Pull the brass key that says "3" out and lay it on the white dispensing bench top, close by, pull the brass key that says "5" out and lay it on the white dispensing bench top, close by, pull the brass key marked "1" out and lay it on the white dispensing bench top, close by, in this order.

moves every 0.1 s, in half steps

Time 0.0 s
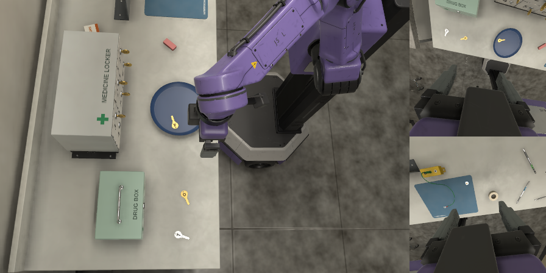C572 R492716522500600500496500600094e563638484 L524687312500600500496500600094e581633374

L500500500500500500495
L493506504501500502500
L482516510501502504491
L460534522502502511500
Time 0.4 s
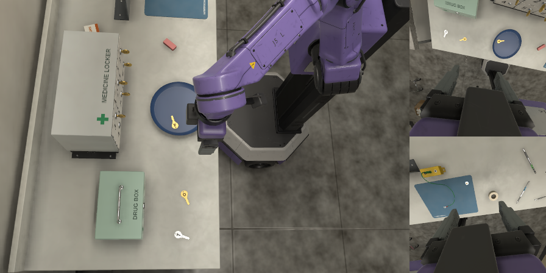C572 R492716522500600500496500600094e563638484 L522689313499600500496500600084e581634374

L436552538503504519495
L418568550505504525500e490508509
L409576562506504527494e491506508
L407578570506504530500e497502499
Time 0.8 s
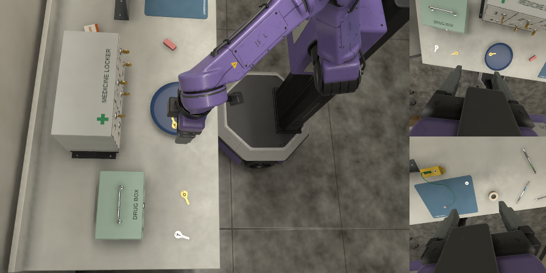C572 R492716522500600500496500600094e563638484 L508700321485599503499497600073e579635375

L409578576506504530493e499498496
L413578583504504531500e507494488
L418576589504502531493e505494487
L425572596504502534500e509492482
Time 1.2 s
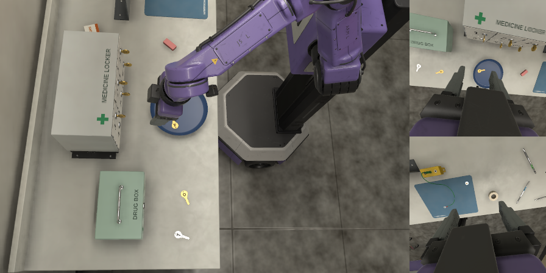C572 R492716522500600500496500600094e563638484 L493713335469595506501494600059e578635374

L432568604504500534492e507494488
L441564610502500535500e507494488
L450560616500500536491e503496493
L462554620499498537500
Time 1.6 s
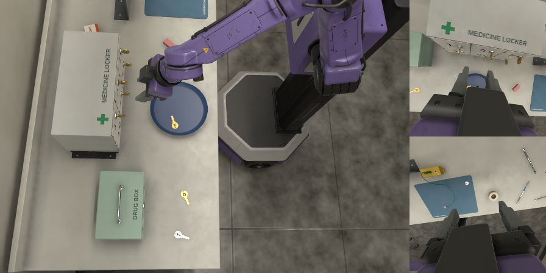C572 R492716522500600500496500600094e563638484 L483724353451587506502494600042e579634372

L473548624499498537491
L491540627497496538500
L507530628495494539500
L516520617494492538500
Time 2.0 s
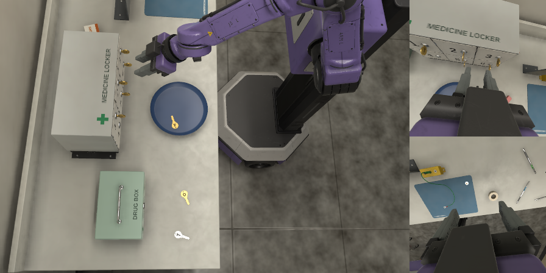C572 R492716522500600500496500600094e563638484 L481731374433574502500498600033e579633371

L514514599495492532500
L498516572497496524500
L474522544497498514500
L463524520
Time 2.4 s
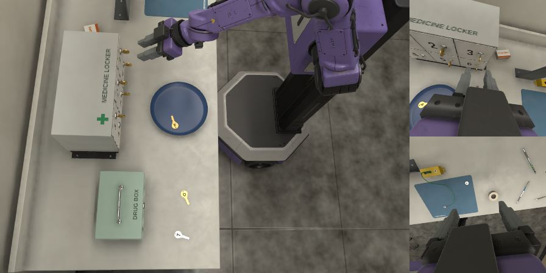C572 R492716522500600500496500600094e563638484 L480734386424565498498500600033e575635367

L465520505499500503500
L477512498
hold
hold
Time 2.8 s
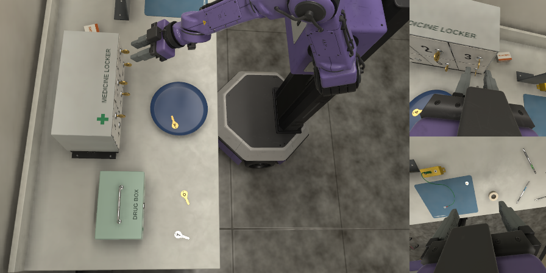C572 R492716522500600500496500600094e563638484 L476737386423564498498500600033e570638368

L501500502
hold
hold
hold
L494498499
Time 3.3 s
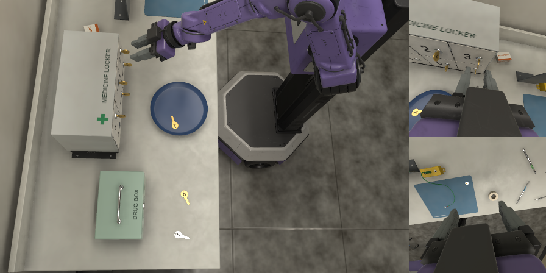C572 R492716522500600500496500600094e563638484 L476737386423564498498500600033e570638368

L487498499
L476496500
L468496500
L468496500500502500500
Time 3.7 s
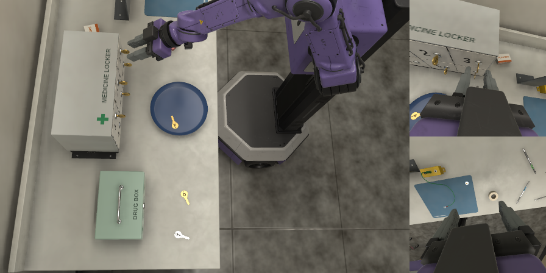C572 R492716522500600500496500600094e563638484 L473736386423564498498500600033e569639369

L474496498
L484498498
hold
hold
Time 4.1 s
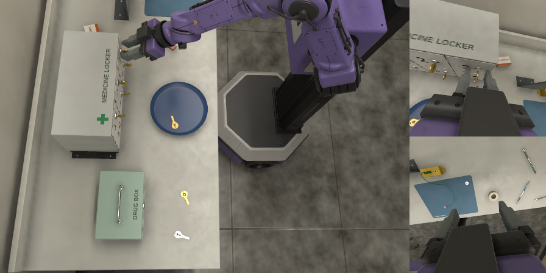C572 R492716522500600500496500600094e563638484 L469736386423564499499500600033e567640369

L500500500500500500468
hold
hold
hold
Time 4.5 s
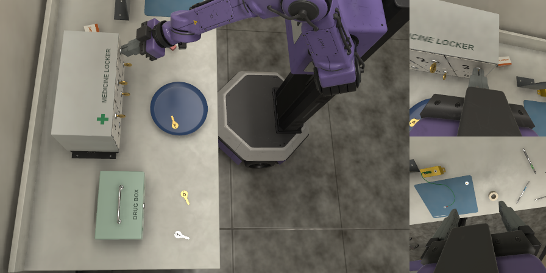C572 R492716522500600500496500600094e563638484 L469736386423564499498500600002e567640369

hold
Le493502471
Le482504442
Le473510414
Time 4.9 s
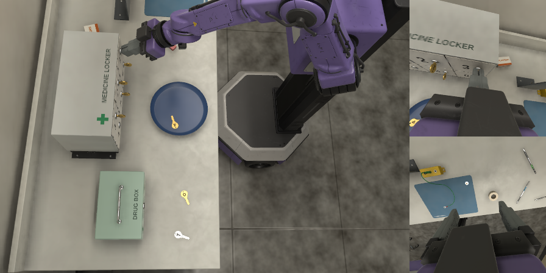C572 R492716522500600500496500600094e563638484 L469736386423564498498500600002e566640366

Le470518402
Le468530396
L501500502e467540394
L503500501e472542405
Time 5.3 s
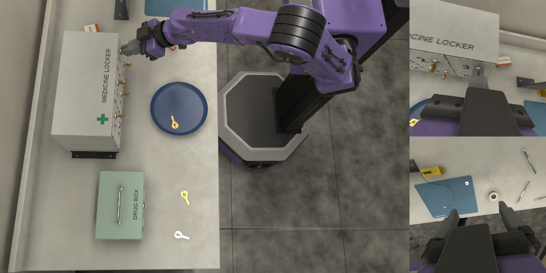C572 R491716522500600500496500600094e563638484 L469736386423564498498500600002e561644349

L507500500e482530435
L514500500
L527500501
L542500501
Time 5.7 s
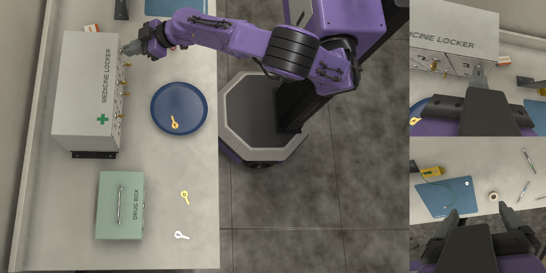C572 R491716522500600500496500600094e563638484 L471736386423564498498500600002e559648341

L552502501
L556508501
L550522500497500495500
L543540500492498491500
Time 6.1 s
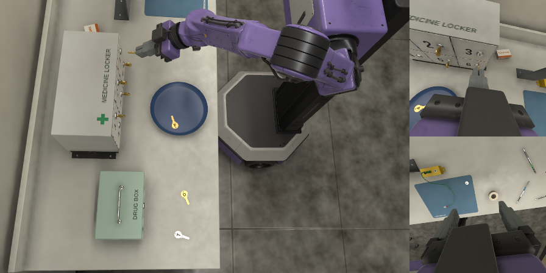C572 R492716522500600500496500600094e563638484 L480738386424565498499501600002e562646340

L531558499483496485500
L522570500477496480500
L512574499472496476500
L507576500470494474500
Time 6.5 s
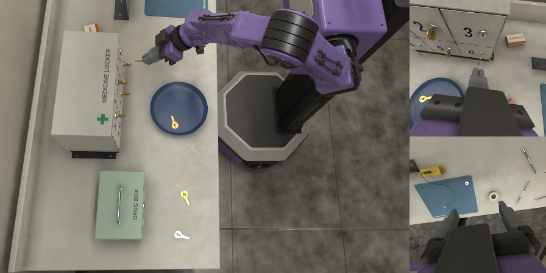C572 R492716522500600500496500600094e563638484 L484749386432572487497515599002e558647348

L503576498469494472500
L503576498469494472500
L502572499472496476500
L503564501477496480500
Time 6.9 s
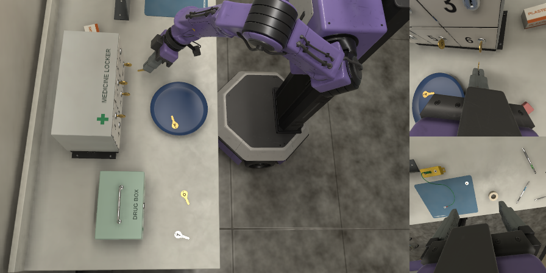C572 R492716522500600500496500600094e563638484 L484762386444578472497532595002e551653360

L503552501484498487500
L503538501490498492500
L502524499495500496500
L502514499
